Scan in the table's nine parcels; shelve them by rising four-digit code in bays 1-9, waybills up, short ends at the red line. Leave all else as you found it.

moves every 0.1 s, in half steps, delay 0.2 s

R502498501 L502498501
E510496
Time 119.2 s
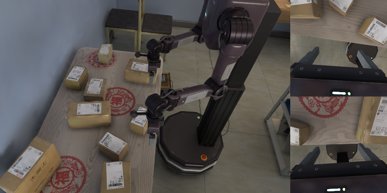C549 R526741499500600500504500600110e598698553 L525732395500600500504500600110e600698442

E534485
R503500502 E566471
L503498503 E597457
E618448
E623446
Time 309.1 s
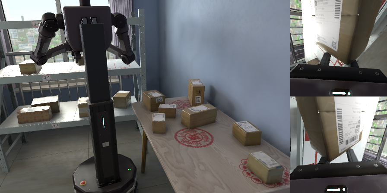C520 R376584762467573559463432563040e465570679 L339584740465573558537568437040e309559635

B504497511
B506497513
B506496514
B506496515
B506496516
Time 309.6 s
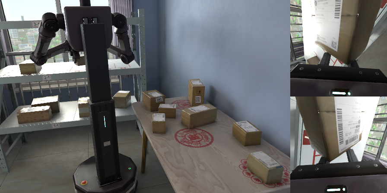C520 R372584763465573558461432562040e463570683 L335584740462573557539568438040e308559633

B507496517
B507496516
B506496515
B505497514
B505497513
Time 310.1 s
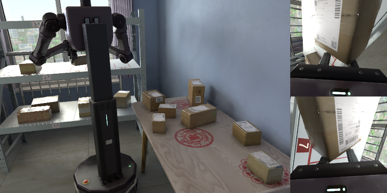C520 R363584765461573556457432559040e459570690 L328584739459573555543568441040e308559631

B505497512
B504498509
B502498506
B501499504
hold
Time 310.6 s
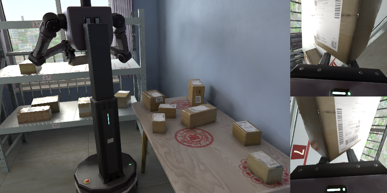C520 R357584766459573554454432557040e456570696 L323584739457573553545568443040e308559630

B501500502
B502499504
B503498507
B503498509
B504497511
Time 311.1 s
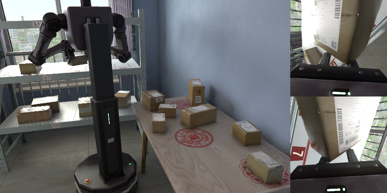C520 R355584765458573554454432556040e455570697 L321584738456573552546568443040e308559629

B505496513
B506496514
B506496515
B506496516
B507496517
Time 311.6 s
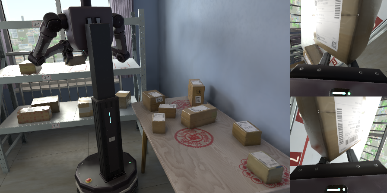C520 R349584766456573552451432554040e452570702 L317584737454573550549568445040e308559628

B507496516
B506497515
B505497514
B505497513
B504497511
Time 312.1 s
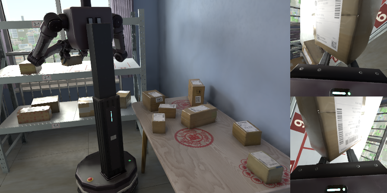C520 R340584767452573549448432551040e447570709 L310584736451573547552568448040e308559626

B503498508
B503498506
B502499504
hold
B500500502
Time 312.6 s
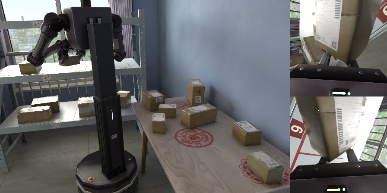C520 R335584766451573547446432549040e444570713 L306584734449573545554568450040e308559624

B501499504
B503498507
B504497510
B505497512
B506497513
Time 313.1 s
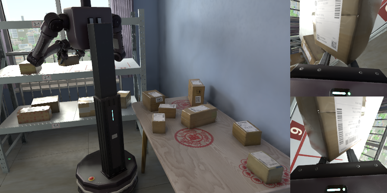C520 R333584766450573546445432548040e443570714 L304584733448573544555568451040e308559624

B506497514
B506496516
B506496516
B506496516
B506496516
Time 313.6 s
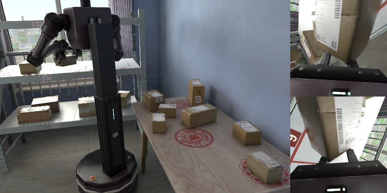C520 R325584765448573543443432545040e438570720 L298584732446573542557568454040e308559622

B506496516
B506496514
B505497512
B504498510
B503498508
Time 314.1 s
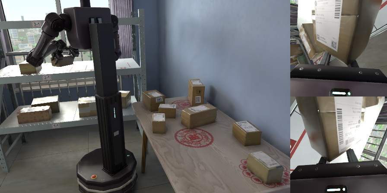C520 R317584764445573540440432542040e432570725 L292584729444573538560568458040e309559620

B502498506
B501499504
hold
B501500502
B503499505
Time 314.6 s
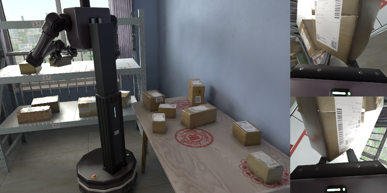C520 R314584763444573539439432540040e430570728 L290584727442573537561568459040e309559619

B504498508
B504497511
B505496513
B506496515
B506496516
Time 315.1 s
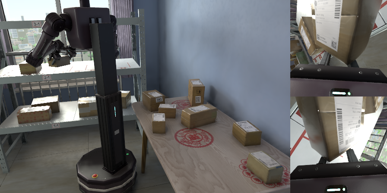C520 R310584763443573537438432539040e427570730 L287584726442573535562568461040e309559618

B506496516
B506496515
B506497515
B506497514
B505497512
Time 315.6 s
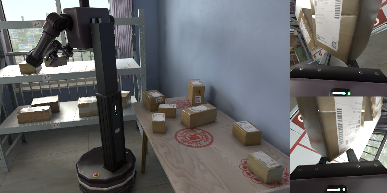C520 R302584761441573534436432535040e421570735 L282584723440573532564568465040e310559616

B504497510
B503498508
B502499505
hold
hold
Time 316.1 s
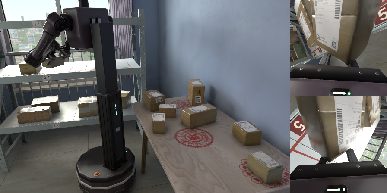C520 R296584759439573531434432532040e416570738 L277584720438573529566568467040e311559615

R503498498500500500500 L503498498500500500500
R502498499 L502498499 B500500502
B501500505
B503500510
B504500513
